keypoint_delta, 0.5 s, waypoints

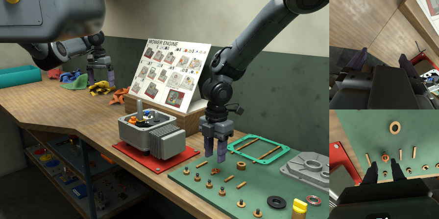R 140 444 788, 0 100 0, 65 0 -76, 39. L -303 328 1287, 0 100 0, 94 0 -34, 94. Base. Camera 521, -1 34 94, 100 4 0

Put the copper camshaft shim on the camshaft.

R502543498501499500501499500 L500500500 B500500500
